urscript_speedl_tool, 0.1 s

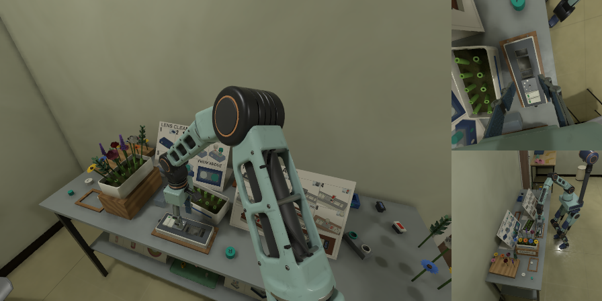R -161 649 486, -1 100 2, -32 1 -95, 60. Base. Camera 1536, 0 57 82, 100 0 0

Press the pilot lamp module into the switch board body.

speedl(in_tool([0.218, -0.019, -0.066, 0.00, 0.00, 0.00]), a=5)
rq_move(152)
set_base([0.000, 0.000, 0.00])
